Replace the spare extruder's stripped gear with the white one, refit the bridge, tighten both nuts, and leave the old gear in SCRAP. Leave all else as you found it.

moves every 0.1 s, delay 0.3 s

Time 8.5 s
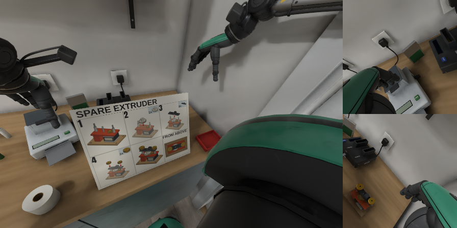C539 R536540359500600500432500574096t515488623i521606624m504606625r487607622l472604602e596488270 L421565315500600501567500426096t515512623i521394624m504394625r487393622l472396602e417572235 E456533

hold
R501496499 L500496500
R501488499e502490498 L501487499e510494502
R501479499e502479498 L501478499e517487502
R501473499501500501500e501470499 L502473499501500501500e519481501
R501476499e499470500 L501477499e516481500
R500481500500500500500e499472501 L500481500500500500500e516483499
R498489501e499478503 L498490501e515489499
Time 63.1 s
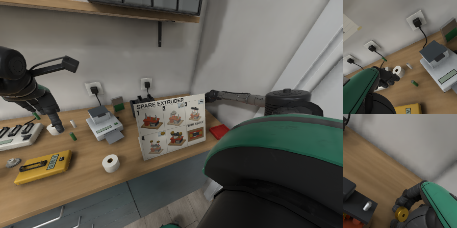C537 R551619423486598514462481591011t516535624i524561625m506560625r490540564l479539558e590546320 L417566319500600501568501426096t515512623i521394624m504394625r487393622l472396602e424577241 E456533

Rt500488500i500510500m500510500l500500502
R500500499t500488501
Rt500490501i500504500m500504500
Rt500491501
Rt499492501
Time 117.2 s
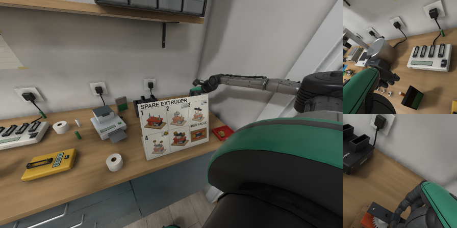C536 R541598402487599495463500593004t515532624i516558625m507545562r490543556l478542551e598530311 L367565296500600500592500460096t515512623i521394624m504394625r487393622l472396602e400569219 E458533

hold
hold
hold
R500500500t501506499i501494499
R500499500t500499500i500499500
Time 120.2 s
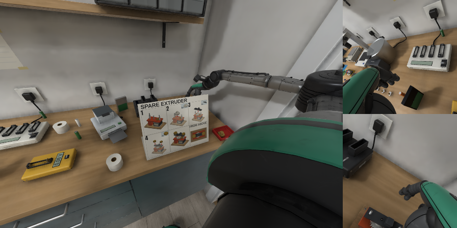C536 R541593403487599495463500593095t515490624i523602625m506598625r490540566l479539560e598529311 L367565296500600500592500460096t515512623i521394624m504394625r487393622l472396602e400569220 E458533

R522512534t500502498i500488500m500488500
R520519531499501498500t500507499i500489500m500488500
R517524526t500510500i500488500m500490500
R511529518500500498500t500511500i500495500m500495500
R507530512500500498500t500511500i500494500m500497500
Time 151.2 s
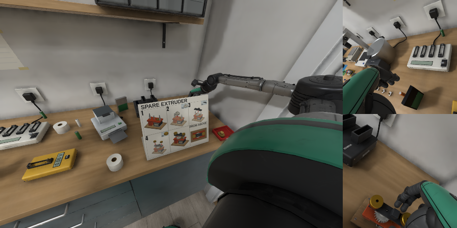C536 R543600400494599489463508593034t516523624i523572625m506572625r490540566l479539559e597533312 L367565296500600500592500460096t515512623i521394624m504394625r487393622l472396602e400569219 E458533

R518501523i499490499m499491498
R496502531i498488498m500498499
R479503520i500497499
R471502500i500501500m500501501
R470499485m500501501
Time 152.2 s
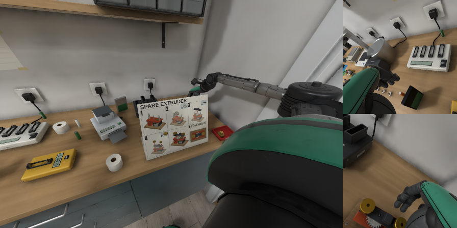C536 R541600404493599489463508592034t514521624i524570625m506571625r490540566l479539559e595538315 L367565296500600500592500460096t515512623i521394624m504394625r487393622l472396602e399569220 E458533

R536501506
R536501511i499495500m498491498
R519502523i498491499m499491497
R497502531i498488499m500498499
R478502520i500498500m500501500
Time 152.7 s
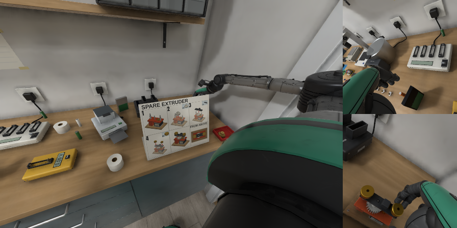C536 R552599401493599489463508592039t515523624i526580626m507574626r490540566l479539559e599529310 L367565296500600500592500460096t515512623i521394624m504394625r487393622l472396602e400569219 E458533

R471501500i500501500
R470499485
R474498479
R484498477t508504500
R501499478
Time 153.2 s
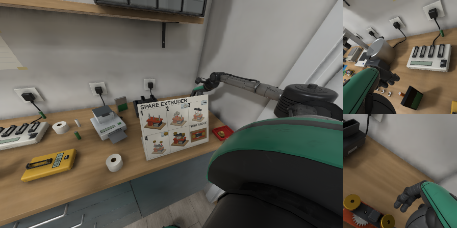C536 R547600408494599488463509592034t509521624i524570625m506571625r490540566l479539559e594540315 L367565296500600500592500460096t515512623i521394624m504394625r487393622l472396602e400569219 E458533

R518499487t501501500
R528499498
R536500506
R536501511m499491498
R519502523i498491499m499490498
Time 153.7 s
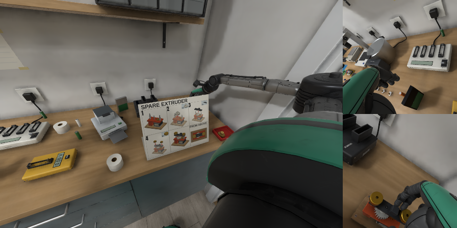C536 R545600399493599489463508592037t515523624i524574626m507576626r490540566l479539559e598531311 L367565296500600500592500460096t515512623i521394624m504394625r487393622l472396602e400569219 E458533

R496502531i498488499m500498500
R478502520i500497500
R471502500i500501500m500502501
R470499485
R474498479m500501500
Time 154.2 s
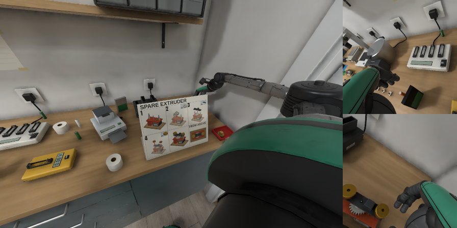C536 R552600410493599488463508592031t515523624i523569625m506569625r490540566l479539559e595537314 L367565296500600500592501460096t515512623i521394624m504394625r487393622l472396602e399569220 E458533

R485498477t508505500
R501499479
R517499487t501501500e510482487
R528499497e507488490
R536500506t499500500
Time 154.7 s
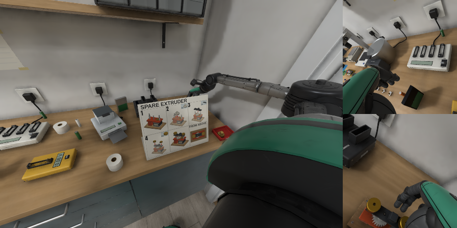C536 R542600402494599489463508593033t515523624i524570625m506571625r490540566l479539559e596536314 L367565296500600500592500460096t515512623i521394624m504394625r487393622l472396602e400569220 E458533

R537501511t499500500m499491498
R519502523i498491499m499490498
R497502531i498488499m500498500
R478503520i500497500m500501500
R471501501i500501500
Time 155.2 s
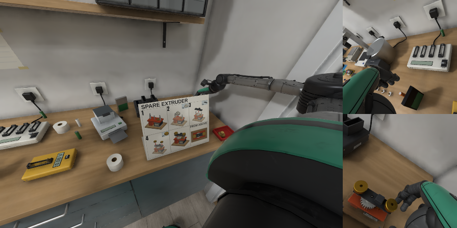C536 R555600405493599489463508592033t515523624i524572625m506570625r490540566l479539559e598533311 L367565296500600500592500460096t515512623i521394624m504394625r487393622l472396602e399569220 E458533

R469499485m500501500
R474498479
R484498476t509504500
R501498479
R518499487t501501500
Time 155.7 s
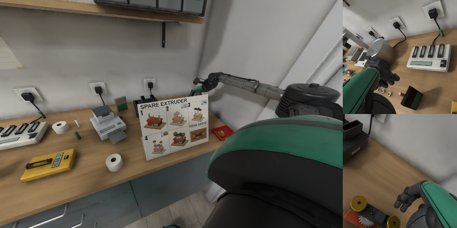C536 R542600405493599488463508592036t512520624i523570625m506571625r490540566l479539559e595538315 L367565296500600500592500460096t515512623i521394624m504394625r487393622l472396602e399569219 E458533

R526499497
R523500501
Ri500495499m498491498
Rm499488498
Ri499492499m499487497
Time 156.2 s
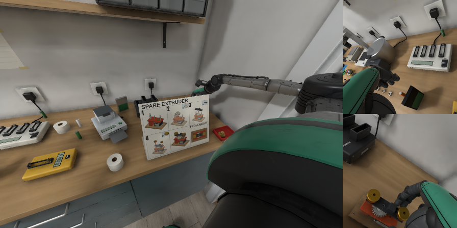C536 R548600400493599489463508592039t516523624i524575626m508580627r490540566l479539559e599531310 L367565296500600500592500460096t515512623i521394624m504394625r487393622l472396602e400569219 E458533

Ri498490499m499486497
Ri497488499m499485496
Ri497487499m500484496
Ri497486498m500484495
R504501496i497485498m501483495
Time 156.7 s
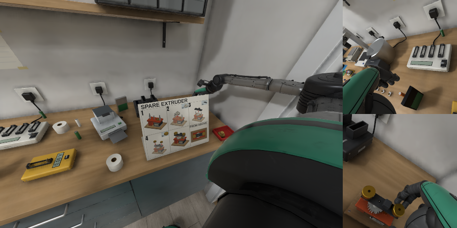C536 R549600400493599489463508593039t515523624i525577626m506578627r490540566l479539559e599530309 L367565296500600500592500460096t515512623i521394624m504394625r487393622l472396602e400569219 E458533

Ri497484497m500483495
Ri497483497m500483495
Ri498482496m500483494
Ri498481496
Rm501484494
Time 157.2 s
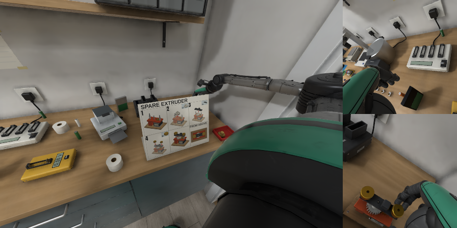C536 R549600400493599489463507593036t515523624i524576626m505573626r490540566l479539559e599530309 L367565296500600500592500460096t515512623i521394624m504394625r487393622l472396602e400569219 E458533

R504500493i497480495
R514500496i497479495
R525501501m500485494
R519501515i497477494
R500502528i498478494m500507503
